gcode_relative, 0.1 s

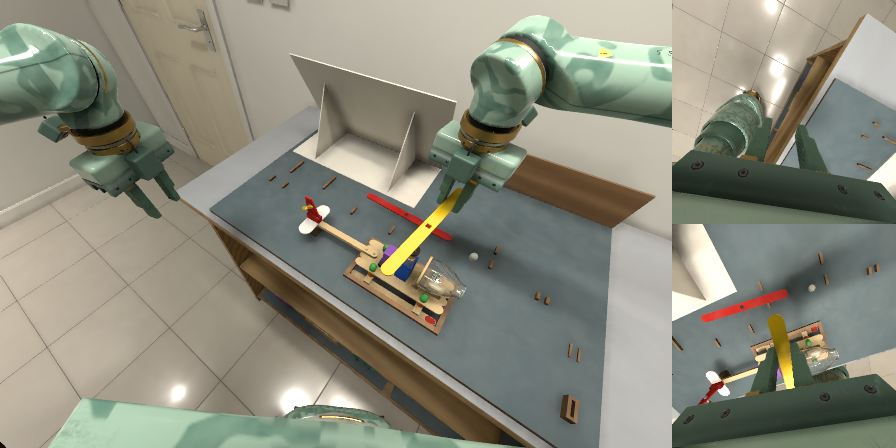R 467 -164 189, 0 -1 -100, -63 -77 0, 19. L 422 336 186, 0 0 -100, 95 -30 0, 33. Base. Camera 143 7 514, 62 5 -78, 9 -100 0

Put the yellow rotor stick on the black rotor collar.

T1 G91 G1 X-3.4 Y5.3 Z-4.0 A0.0 B0.0 C2.3 S0.5
